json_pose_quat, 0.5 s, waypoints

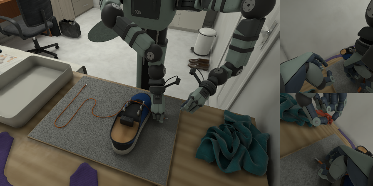R 514 204 22, -3 17 -99, 98 18 0, 7, tips 14 25 91, 15 54 92, 5 37 62, -8 34 55. L 521 268 113, 40 -55 -73, -86 4 -51, 7, tips 14 -25 90, 15 -53 92, 6 -36 62, -8 -34 56. Base. Camera 939 224 582, -68 -19 -71, -30 95 3
{"right": {"position": [0.514, 0.204, 0.022], "rotation": [0.065, -0.637, -0.766, -0.056], "gripper": 0.007, "thumb": [0.014, 0.025, 0.091], "index": [0.015, 0.054, 0.092], "middle": [0.005, 0.037, 0.062], "ring": [-0.008, 0.034, 0.055]}, "left": {"position": [0.521, 0.268, 0.113], "rotation": [0.018, 0.589, -0.721, 0.365], "gripper": 0.007, "thumb": [0.014, -0.025, 0.090], "index": [0.015, -0.053, 0.092], "middle": [0.006, -0.036, 0.062], "ring": [-0.008, -0.034, 0.056]}, "base": [0.000, 0.000, 0.000]}

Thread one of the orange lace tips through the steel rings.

{"right": {"position": [0.513, 0.202, 0.010], "rotation": [0.068, -0.632, -0.770, -0.057]}, "left": {"thumb": [0.014, -0.024, 0.090]}}
